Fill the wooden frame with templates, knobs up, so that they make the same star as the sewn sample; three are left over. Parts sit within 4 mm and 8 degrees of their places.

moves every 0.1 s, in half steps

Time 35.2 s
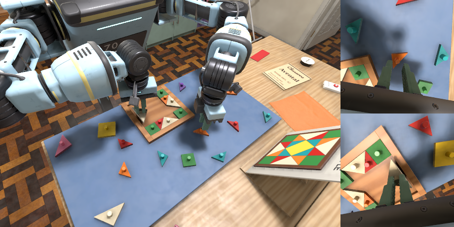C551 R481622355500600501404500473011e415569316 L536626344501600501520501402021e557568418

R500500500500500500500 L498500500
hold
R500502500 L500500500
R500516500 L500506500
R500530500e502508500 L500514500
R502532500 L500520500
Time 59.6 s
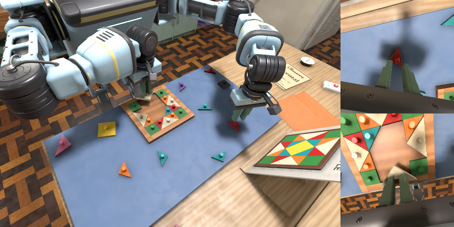C551 R484622378500600500421500439011e431567322 L568626353501600501402501478021e566570429

R503502514
hold
hold
hold
R500516500 L500506500
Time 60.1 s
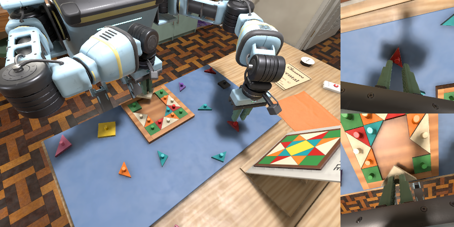C551 R484622379500600500421500439011e432568322 L568626353501600501402501478021e566570429

R500530500 L500514500
R500532500502498500500 L500522500
R500524500 L500522498
R500516500 L500524500
R498510502 L500522500
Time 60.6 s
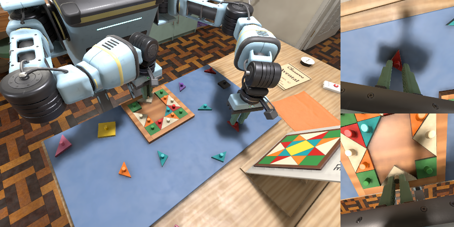C551 R484629379500600501421501438011e432572322 L568632353501600502402501478021e566572429

R498506502 L502516500
R500504500 L500508500
hold
L500500500
hold
R500502500500500500511 L500500500500500500478
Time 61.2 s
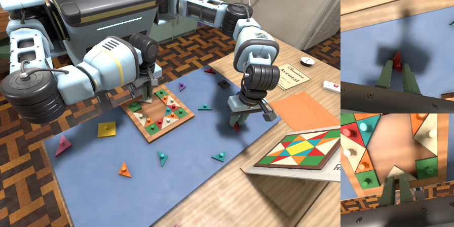C551 R484630380500600501422501438011e432572322 L568634353501600501402501478021e566573429

hold
hold
hold
R500486500 L500488500
R500464500 L498468500
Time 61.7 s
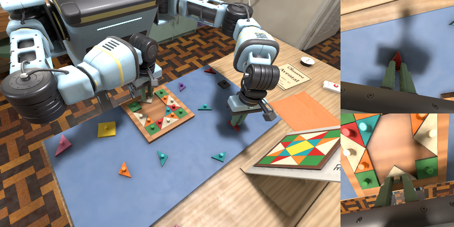C551 R484629380500600501422501438022e432572322 L568633353501600502402501478010e566573429

R504460488500504500500 L488456504498504500500
R509476468500508500500 L474458511500510500500
R516492441500510500500 L459470518500514500500e509478516
R525498415500512500500e465494485 L441478522500518500500
R528498399500514500500 L427488527502522500500
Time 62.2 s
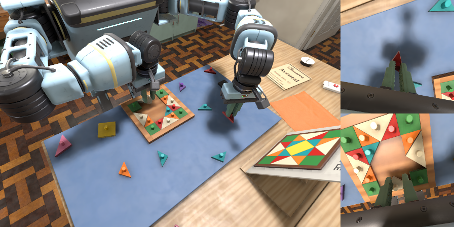C551 R488623368500600501417501444022e427569320 L559624356501600500401501488010e568568433

R528498397498516500500 L421492529502522500500
R528500397498516500500 L417498531500522502500
R530500395500514500500 L417498533500522502500
R530502395500514500500 L417500533502522500500
R528504395498514500500 L417500531502522500500
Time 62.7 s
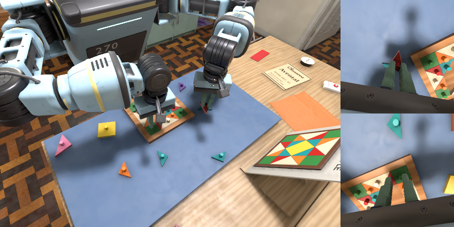C551 R496623339500600501410501456022e422570318 L537622365501600501400501509010e568567434

R526504403498514500500 L417500531500522502500
R525502415498514498500 L417500533500522502500
R522502433498512498500 L415502533500522502500e489492482
R514502453498510500500 L417504531500522500500
R509502474498508500500 L417504531502522500500
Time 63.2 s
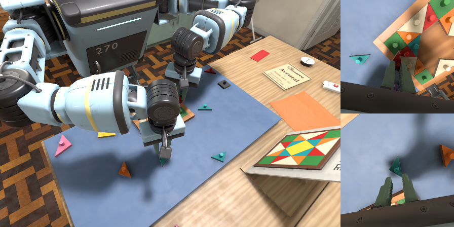C551 R501624319500600501406500467022e424571319 L515623373501600500404501529010e566566430

R506502488 L417504531502522500500
L421506529500522502500
L431506527500524502500
L445506522500522502500
L462504513500516500500
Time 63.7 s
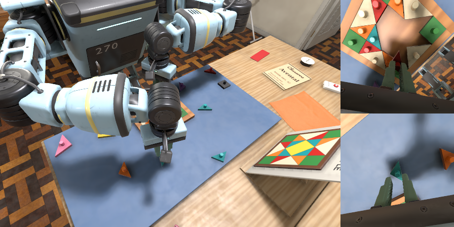C551 R502624317500600500405500469022e425571319 L495624380500600500413500549010e560566421

L480504507500510500500
L492502502
hold
hold
hold
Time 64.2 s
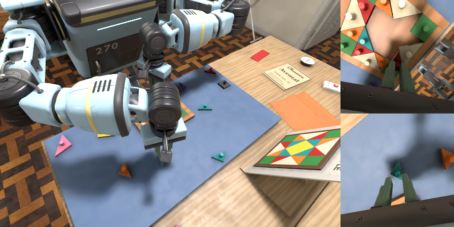C551 R502624317500600500405500469022e425571319 L492624381500600500415500553010e559567419

R500506500 L502514500
R500512500 L504530498
R500520500 L502532498500502500500
R498522500 L502524500
R498524502 L500516504
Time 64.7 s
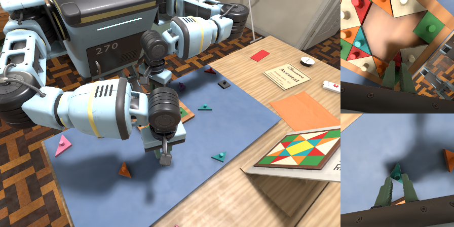C551 R502628317500600500405500469022e425573319 L493631381501600500415500553010e559570419

R500522502 L498510504e500498500
R502514500 L498506504
R500508500
hold
hold
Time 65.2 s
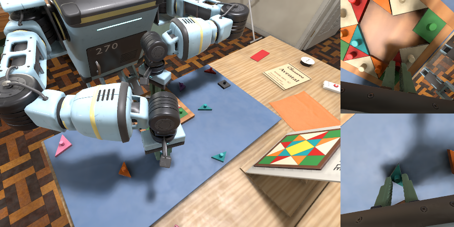C551 R502631318500600500405500469022e425574319 L492632382500600500415500553010e559570419

R500500500500498500478 L500502500500500500511
hold
L500500500
hold
R500496500 L500496500
R500476502e500482500 L500476500
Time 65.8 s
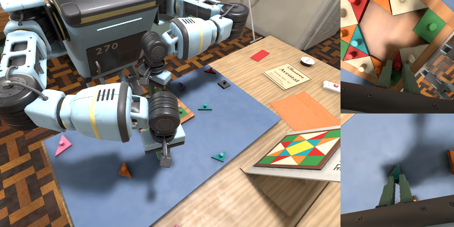C551 R502631318500600500405500468011e425574319 L492631382500600500415500553021e559570419

R500456506e498470500 L502458502500498500500
R499452518500490500500 L517466513502490498500
R497462532500476500500 L535486527504482498500
R496474550500468500500 L556496542506476498500
R494488564502466502500 L570498555506474498500
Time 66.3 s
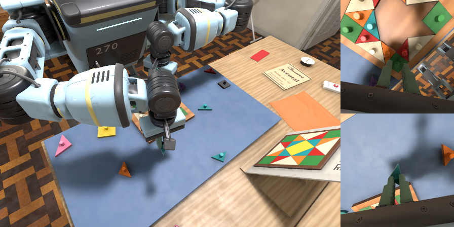C551 R501621324501600500411501454011e424568319 L499625387502600503410500543021e564567426

R493494570502466502500 L578498561506474498500
R493496572500464500500 L578498561508472498500e543494588
R493498572500464500500 L578498561508472498500e535492591
R493500572500466500500 L576500559508474498500e534498597
R495500572500464500500 L578500561508474498500
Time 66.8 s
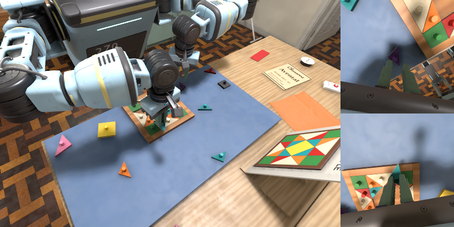C551 R499620344501600500431500428011e426568319 L520625404502600509402500519021e575566451

R495500570502464500500 L576500561508472498500
R493504572502464502500 L578502561508472498500
R493504572500466502500 L576502559506474500500
R493504572500466500500 L576502559506474500500
R493506570500464500500 L574502559506472500500e494504596
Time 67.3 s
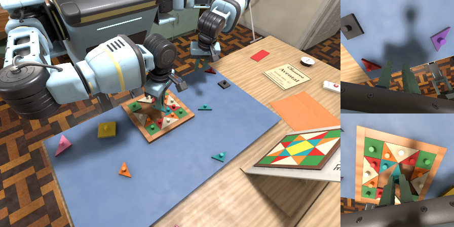C551 R497621363500600500458500409011e432568322 L541625420499599516400500493021e578569479

R494506560500464500500e527500513 L568502553508472500500e489500580
R496506548500466500500e520498511 L556500544508474500500
R497504534502472500500e518498511 L541500532506478500500
R497506522502480502500 L527504521504482502500
R498502510500490500500 L512502510
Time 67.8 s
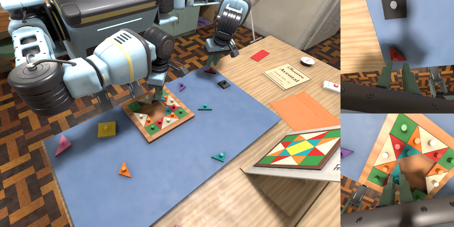C551 R496622375500600500485500401011e437569325 L554626431494598520404500471021e576570495

L504500502
hold
hold
R500516498500498500500 L500506500
R498530498 L500512500
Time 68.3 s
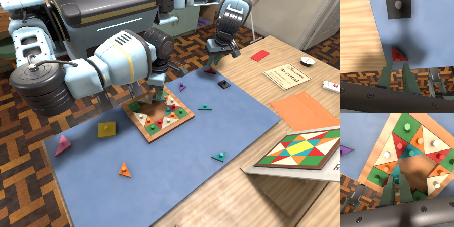C551 R496624375501600500487500401011e438569325 L555626432494598520404500470021e575570495

R498532498502498500500 L500518500500498500500
R500524500 L500522500
R502516502 L500524500
R500510504 L500522500
R500506504 L500516500
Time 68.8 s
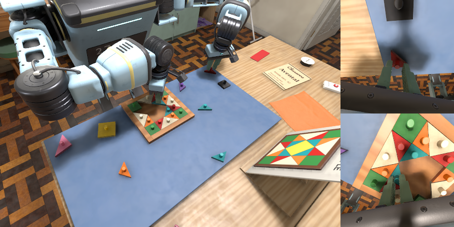C551 R496629376501600501488501401011e437573325 L555632432494598520405500470021e576572495

L500508500
hold
hold
R500500500500500500511 L500500500500500500478
hold
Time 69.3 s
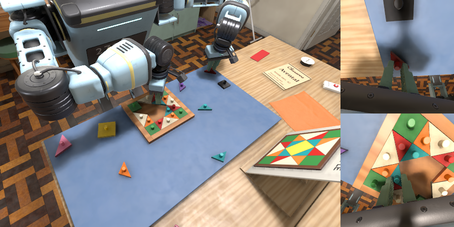C551 R496630376501600501488501401022e438573325 L555633432494598520405500470011e576572495

hold
hold
R500488500 L500488500
R500466500 L498464498
R496460488500502500500 L488452490
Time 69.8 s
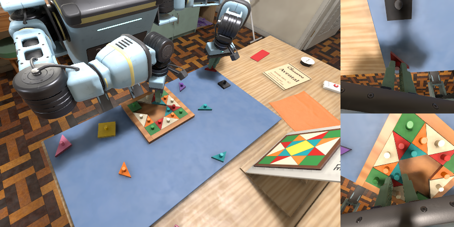C551 R496625376501600501488501401022e438571325 L554628431494598520405500469010e576571495

R489476468500508500500 L471456477502498500500
R482492443500512500500 L452468456e512476434
R475498417500516500500 L434482436500498500500
R468498403500516500500 L421492427500496500500
R466500401500516502500 L415498425
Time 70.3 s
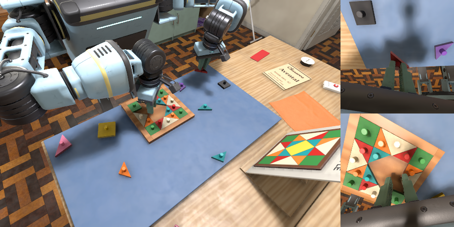C551 R489623356501600501475501403022e424569319 L538622416494598521406501467010e578567476

R468498401500516500500 L417496425500496500500e494484384
R468500403500516500500 L419498427
R466500401498516500500 L417498427498498500500
R468498401498516500500 L415498425498498502500
R468502401500516500500 L417502427500496502500e458494393
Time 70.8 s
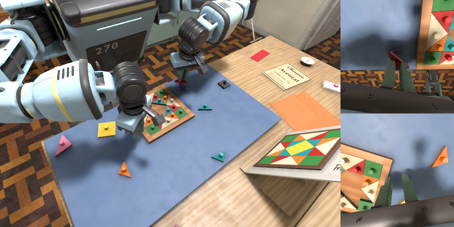C551 R481623329501600500461501408022e407571314 L516621396493598521406501465010e573565445

R468504401500516500500 L419502427e452492400
R468504407498516500500 L419502425498496500500e444494404
R473502419498516500500 L417502425
R480502435500514500500 L417504425498496500500
R486504456500512500500 L419506427
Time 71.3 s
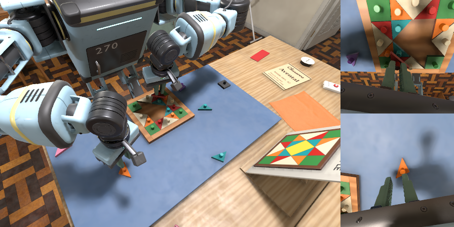C551 R474624308501600501448501414022e397571313 L494622376493598520408501461010e557564418

R491502474498508500500 L425506433500498502500
L436506442500498502500
R500500498 L452504456498496500500e451498462
R502500502500500500500 L467504469
L483502483
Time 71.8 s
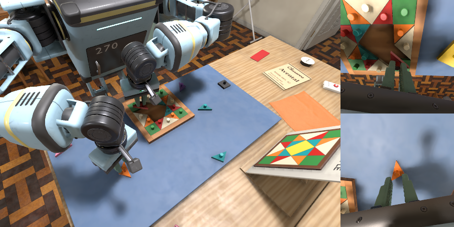C551 R473624306501600500446501416022e396572313 L480624363492598520409501459010e542565404

L494502494
R500500500
hold
hold
L504516500
L506530500
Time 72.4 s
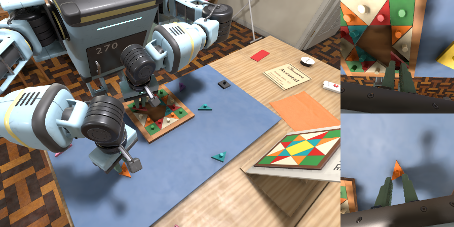C551 R473624306501600500446501416022e396572313 L480626363492598520409501460010e541566404

L504532500
L500524500
L496516500
L494510498
L496506498
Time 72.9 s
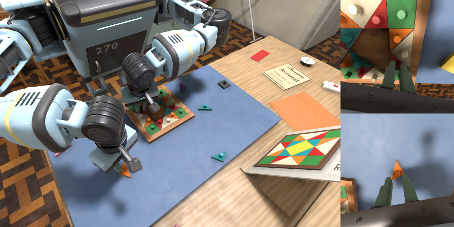C551 R473624306501600500446501416022e396572313 L480631363492598520409501460010e541569404

L498504500500498500511
hold
hold
hold
L500496500
L500478500
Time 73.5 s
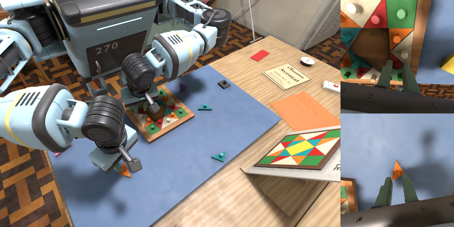C551 R473624306501600500446501416022e396572313 L480631363492598520409501459021e541569403

L504462498
L520470489496502498500
L537488477490502496500
L561496462488500494500
L576498453488500494500
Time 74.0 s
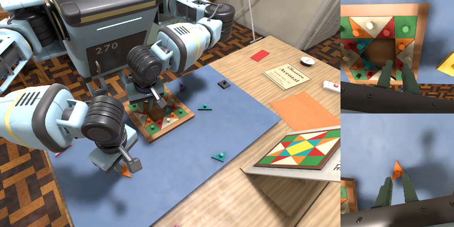C551 R473624306501600500446501416022e396572313 L487625358495599514409501459021e544566406

L586498447488502494500e523490519
L586498447486502495500
L586498447486500493500
L586500447486500493500
L584500447486500495500
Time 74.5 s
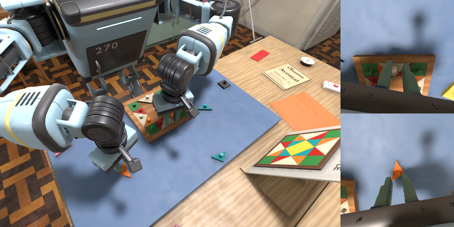C551 R473624306501600500446500416022e396572313 L511625344500600502408501460021e549565410

L586500447488500494500
L586500447488502492500
L584500447486502493500
L584502447486500495500
L582502449486500495500
